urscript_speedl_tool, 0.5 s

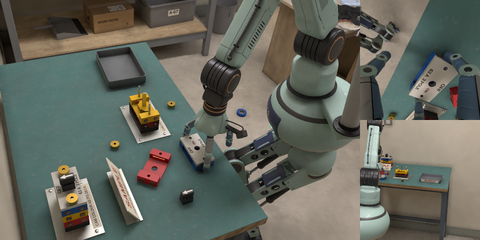R 141 778 733, -1 100 -1, -91 -1 -42, 124, tips 0 -75 147, 58 31 149, -63 32 148. Camera 796, 6 68 74, 100 -9 0

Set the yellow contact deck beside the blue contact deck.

speedl(in_tool([0.000, 0.001, -0.068, 0.00, 0.00, 0.00]), a=5)
rq_move(8)
set_thumb([0.000, -0.002, 0.000])
set_index([0.014, 0.011, -0.004])
set_middle([-0.005, 0.008, -0.002])
